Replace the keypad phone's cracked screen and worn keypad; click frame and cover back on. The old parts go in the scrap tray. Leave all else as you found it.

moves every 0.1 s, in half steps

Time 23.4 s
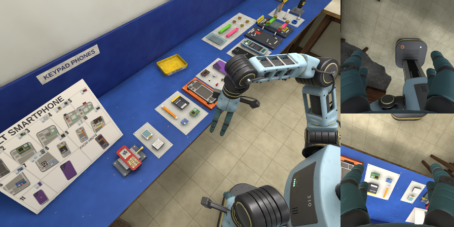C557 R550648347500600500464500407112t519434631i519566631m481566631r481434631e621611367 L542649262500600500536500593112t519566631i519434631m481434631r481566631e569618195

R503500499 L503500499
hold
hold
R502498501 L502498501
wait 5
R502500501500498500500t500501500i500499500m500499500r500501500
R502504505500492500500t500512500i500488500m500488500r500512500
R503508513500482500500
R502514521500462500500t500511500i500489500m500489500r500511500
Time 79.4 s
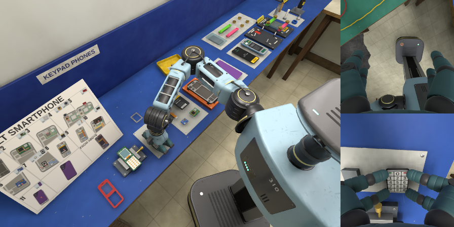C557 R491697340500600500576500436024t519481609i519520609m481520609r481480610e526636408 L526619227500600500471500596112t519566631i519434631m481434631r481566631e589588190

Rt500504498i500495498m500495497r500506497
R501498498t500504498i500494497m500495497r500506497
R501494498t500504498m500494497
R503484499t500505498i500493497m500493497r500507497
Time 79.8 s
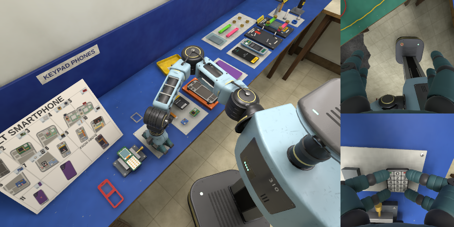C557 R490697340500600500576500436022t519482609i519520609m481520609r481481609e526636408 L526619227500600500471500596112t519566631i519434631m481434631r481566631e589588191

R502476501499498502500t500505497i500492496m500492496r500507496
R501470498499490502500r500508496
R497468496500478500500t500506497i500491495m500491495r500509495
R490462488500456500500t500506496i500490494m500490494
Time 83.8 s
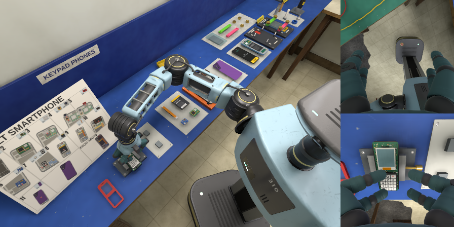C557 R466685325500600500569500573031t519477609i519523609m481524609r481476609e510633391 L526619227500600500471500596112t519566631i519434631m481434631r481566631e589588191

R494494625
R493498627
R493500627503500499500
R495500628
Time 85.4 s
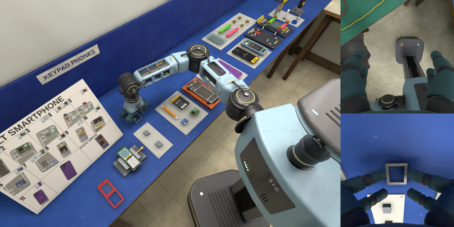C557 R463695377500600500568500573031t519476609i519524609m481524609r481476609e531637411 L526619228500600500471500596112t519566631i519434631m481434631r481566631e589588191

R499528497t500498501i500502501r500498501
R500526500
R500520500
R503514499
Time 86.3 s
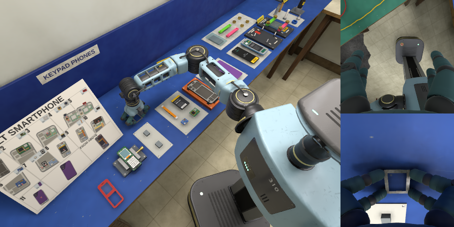C557 R463701377500600500568500573035t519475610i519525610m481526610r481474610e531638411 L526619227500600500471500596112t519566631i519434631m481434631r481566631e589588191

Rt500503499
R503496499t500502498i500494497m500494497r500506497
R503492499t500503498i500494498m500494498r500506498
R501486498t500504498i500494498m500494498r500506498
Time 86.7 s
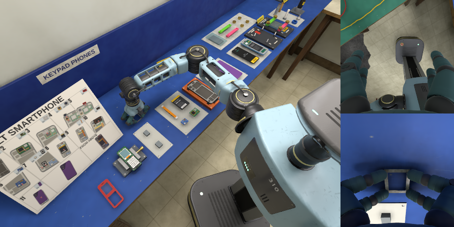C557 R463701377500600500568500573028t519478609i519522609m481522608r481478609e531638411 L526619227500600500471500596112t519566631i519434631m481434631r481566631e589588191

R501476498i500494497m500494497r500506497
R503462499t500505498i500494497m500493497r500507497
R503448495i500493496m500492496r500508496
R507434474i500492496e493486496
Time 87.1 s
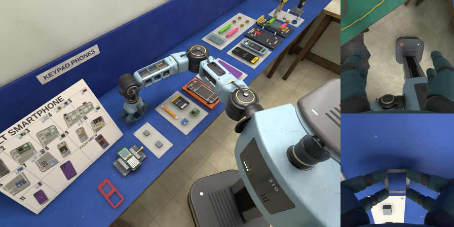C557 R463695376500600500568500573027t519478609i519521609m481522609r481479609e531637411 L526619228500600500471500596112t519566631i519434631m481434631r481566631e589588191

R510428449t500506497i500491495m500491495r500509495e483482489
R515444418m500490495r500510495e472482481 Le499496497
R517468396t500507496i500490494m500489494r500510494
R511486382500500500500i500489494r500511494
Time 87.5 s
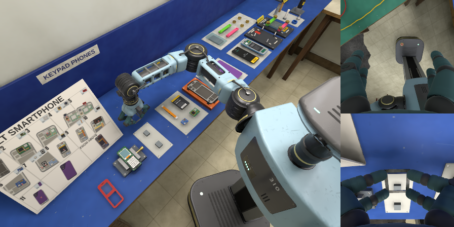C557 R465685364500600500568500573027t519478609i519521609m481522609r481479609e527634408 L526619228500600500471500596112t519566631i519434631m481434631r481566631e589588190

R504494378t500508496i500489493m500488493r500512493
R488498379i500488493m500487493
R477500383e428488425
R467506389
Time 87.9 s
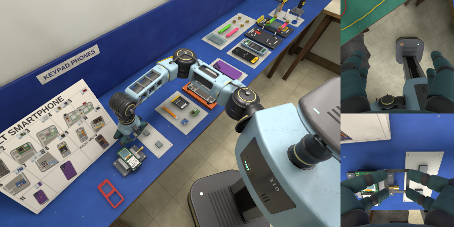C557 R463685342500600501568499573027t519478609i519521609m481522609r481479609e515633398 L526619227500600500471500596112t519566631i519434631m481434631r481566631e589588190

R465512401
R471524429m500488493
R482530457
R493524483i500489493
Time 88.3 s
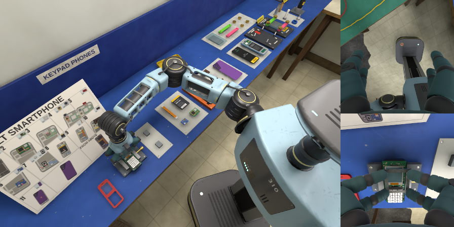C557 R458688327501600501568499573027t519478609i519521609m481522609r481479609e506633386 L526619227500600500471500596112t519566631i519434631m481434631r481566631e589588191

hold
hold
hold
hold
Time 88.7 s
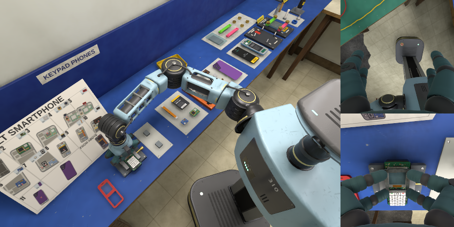C557 R457690327500600500568500573027t519478609i519521609m481522609r481479609e506634386 L526619227500600500471500596112t519566631i519434631m481434631r481566631e589588191

R503504499500502500500
R503510499500504500500
R503512499
R502512501
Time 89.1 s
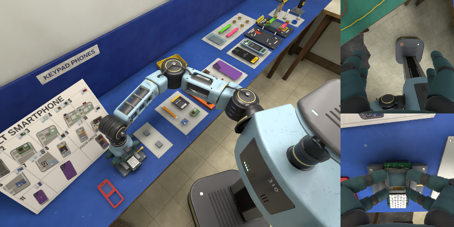C557 R457692327500600500570500572027t519478609i519521609m481522609r481479609e506634386 L526619227500600500471500596112t519566631i519434631m481434631r481566631e589588191

R502512501
R502514501
R502518501
R502522501
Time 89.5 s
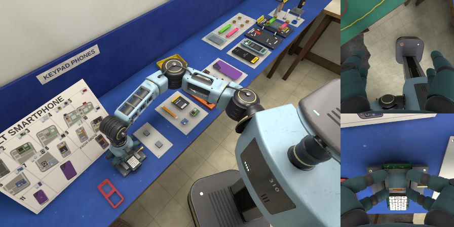C557 R457693327500600500570500572027t519478608i519521609m481522609r481479609e506635386 L527619227500600500471500596112t519566631i519434631m481434631r481566631e589588191

hold
hold
R503512499t500509495i500487492m500486492r500513492
R502506501i500486492m500485492r500514492
R502500501
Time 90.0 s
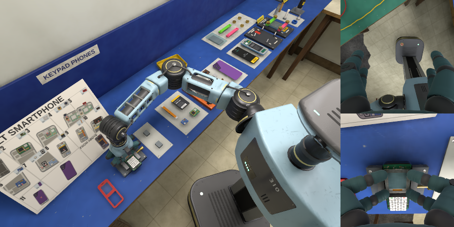C557 R457693327500600500570500572027t519478608i519522608m481522608r481479608e506635386 L526619227500600500471500596112t519566631i519434631m481434631r481566631e589588191

R502494501i500485492
R503492499
hold
hold
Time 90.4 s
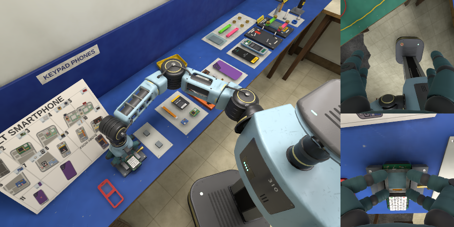C557 R457693327501600500570499572027t519478609i519521609m481522609r481479609e506635386 L526619227500600500471500596112t519566631i519434631m481434631r481566631e589588191

Ri500487492m500487492r500513492
Rt500508496i500488493r500512493
Rm500488493
Rt500505497i500492495m500491495r500508495
Rt500500499i500499499m500498499r500501499
Rt500496501i500504501m500504501r500496501
Ri500505501r500495501
Rt500495501i500506501m500505501r500494501
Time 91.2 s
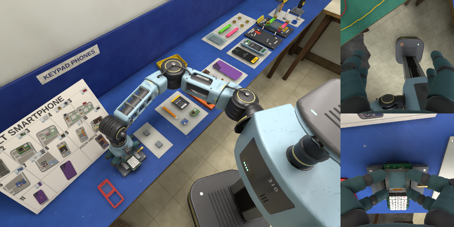C557 R457692327500600500570500572031t519476610i519523610m481523610r481477609e506635386 L526619227500600500471500596112t519566631i519434631m481434631r481566631e589588191

Rt500498501m500504501r500497501
R502502501i500501500m500502500
Rm500501500
Rm500500499
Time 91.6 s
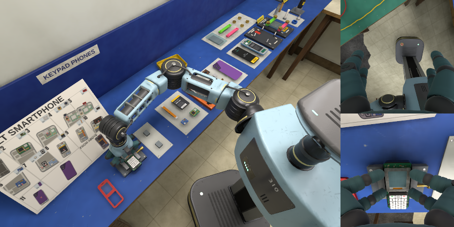C557 R457692327500600500570500572036t519474610i519526610m481526610r481474610e506635386 L526619227500600500471500596112t519566631i519434631m481434631r481566631e589588191

R502498501m500499500
Rm500500501
R502494501m500500501
R502490501
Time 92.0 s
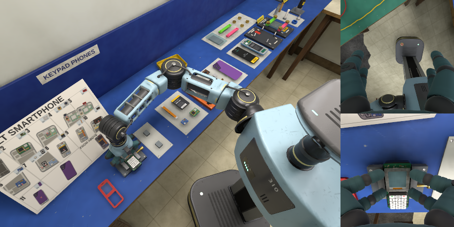C557 R457692327500600500570500572036t519474610i519526610m481526611r481474610e506635386 L526619227500600500471500596112t519566631i519434631m481434631r481566631e589588191

R501484498
R498472486m500500499
R494462468
R485466434
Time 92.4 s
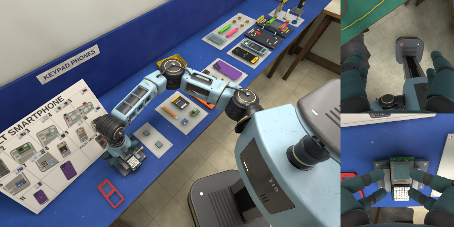C557 R456687323500600500570500572036t519474610i519526610m481526610r481474610e505633384 L526619227500600500471500596112t519566631i519434631m481434631r481566631e589588191

R474476401
R469488381
R468498374
R469518381
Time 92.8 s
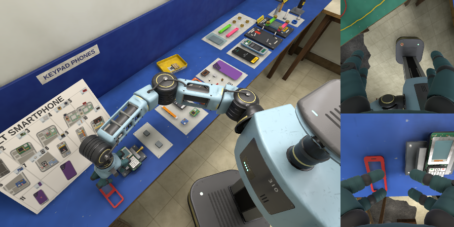C557 R451685305501600501570499572036t519474610i519526610m481526610r481474610e498632365 L526619227500600500471500596112t519566631i519434631m481434631r481566631e589588191

R473538394498498504500
R483550428
R492550462
R497534487
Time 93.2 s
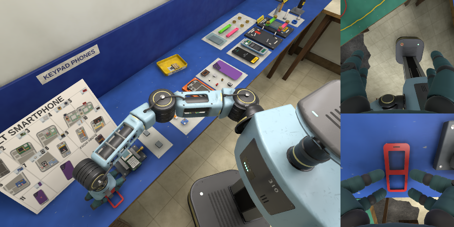C557 R447693290500600500569499572036t519474610i519526610m481526610r481474610e497636349 L526619227500600500471500596112t519566631i519434631m481434631r481566631e589588191

R500516500499500502500
hold
hold
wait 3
R503500504
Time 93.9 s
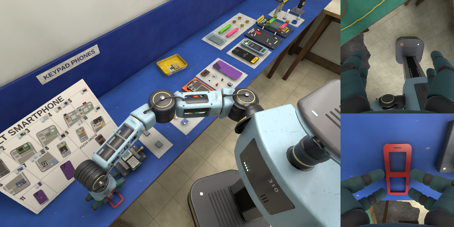C557 R447694290500600500569500572036t519474610i519526610m481526610r481474610e497636348 L526619227500600500471500596112t519566631i519434631m481434631r481566631e589588191

hold
hold
hold
R501508503i500501501m500501501
R501518503
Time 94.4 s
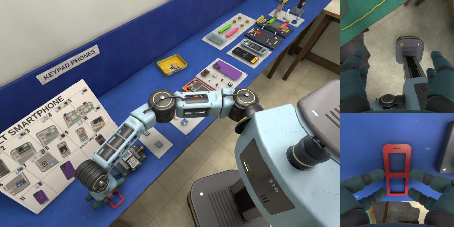C557 R447695290500600500569500572036t519474610i519526610m481526610r481474610e497637349 L526619227500600500471500596112t519566631i519434631m481434631r481566631e589588191

R501526503
R502526501
R502520501
R502514501
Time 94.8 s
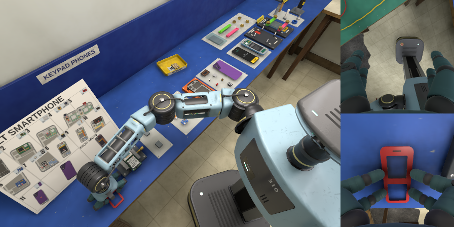C557 R447700290500600500569500572037t519474610i519527611m481526611r481474610e497639348 L526619227500600500471500596112t519566631i519434631m481434631r481566631e589588191

R502508501
hold
Rt500499501r500499501
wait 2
Rt500503498i500497498m500497498r500504498
hold
Rm500496499r500504499
Ri500499500m500499500r500500499
Rt500508495i500487493m500487493r500513493
Rt500516489i500477484m500477483r500523483
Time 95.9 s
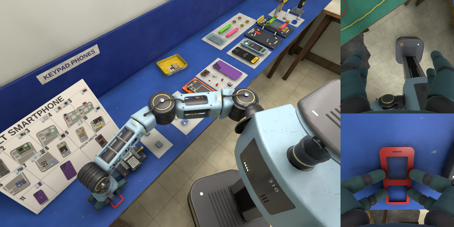C557 R447701290500600500569500572033t519475609i519525610m481525609r481475609e497639348 L526619227500600500471500596112t519566631i519434631m481434631r481566631e589588191

Rt500520484i500472475m500472475r500528475
Rt500520485i500472476m500472476r500528476
R502500501i500473477m500473477r500527477
R502496501t500519486i500473478
R502490501m500473478r500526478
R502480501t500518487i500474479r500526479
R503466504m500474479
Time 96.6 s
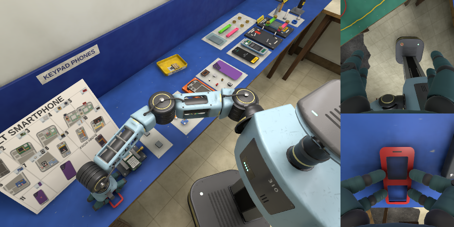C557 R447698290500600500569500572033t519476609i519525610m481525609r481476609e497639348 L526619227500600500471500596112t519566631i519434631m481434631r481566631e589588191

R504450505
R511438522
R524432550
R537442582
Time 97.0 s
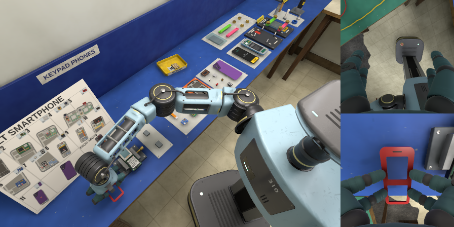C557 R449688295499600500569501572033t519476609i519525610m481525609r481476609e497634354 L526619227500600500471500596112t519566631i519434631m481434631r481566631e589588191

R549462606
R553484615e527490622
R554502618
R547516601
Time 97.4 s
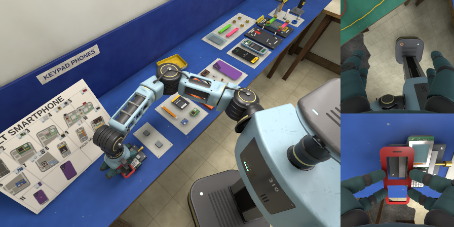C557 R458685315499600500569501572033t519476609i519525610m481525609r481476609e501632376 L526619227500600500471500596112t519566631i519434631m481434631r481566631e589588190

R535528572
R522528540
R511518519
hold
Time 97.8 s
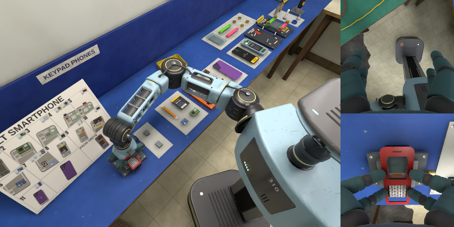C557 R462689323499600500569500572033t519476609i519525610m481525609r481476609e506634386 L526619227500600500471500596112t519566631i519434631m481434631r481566631e589588190

R502500501501500498500
hold
hold
R503504499
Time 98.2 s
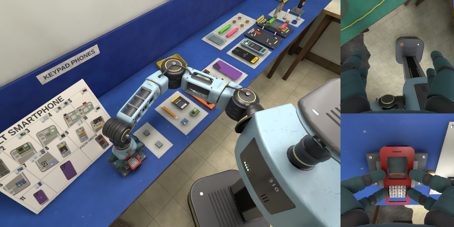C557 R462689323500600500569500572033t519476609i519525610m481525609r481476609e506634385 L526619227500600500471500596112t519566631i519434631m481434631r481566631e589588190

R501510498
R500514500
R500512500
hold
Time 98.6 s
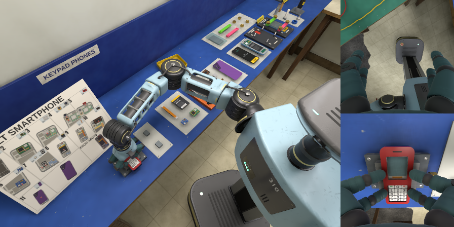C557 R462692323500600500569500572033t519476609i519525610m481525610r481476609e505635385 L526619227500600500471500596112t519566631i519434631m481434631r481566631e589588190

R503502499
hold
R504502502
R502502501
R502504501
R502508501
R502512501
R502518501t500517488i500474480r500525480
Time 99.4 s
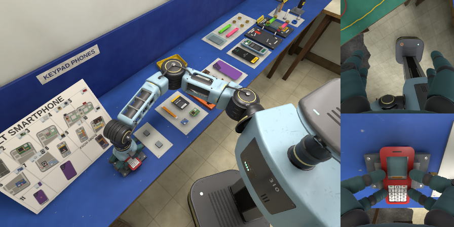C557 R462692323500600500569500572033t519476609i519525609m481525609r481476609e505635385 L526619227500600500471500596112t519566631i519434631m481434631r481566631e589588190

R500522500
hold
Ri500475481m500475481
R502514501
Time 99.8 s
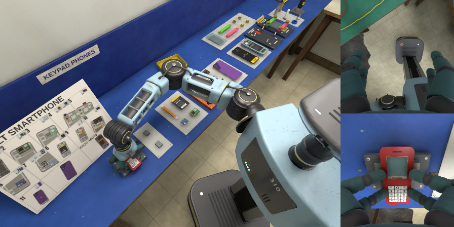C557 R462692323500600500569500572033t519476609i519525609m481525609r481476609e505635385 L527619227500600500471500596112t519566631i519434631m481434631r481566631e589588190

R502506501
R502500501r500524481
R502494501
hold
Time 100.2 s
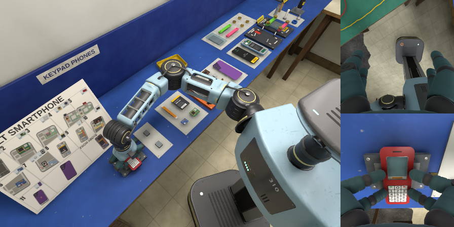C557 R462692323501600500569499572033t519476609i519525610m481525610r481476609e505635385 L526619227500600500471500596112t519566631i519434631m481434631r481566631e589588190

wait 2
Rt500509495i500485492m500485492r500514492
Rt500500499i500501500m500501500r500501500
Rt500499501i500501501m500501501r500499501
Rt500497502i500503502m500503502r500497502
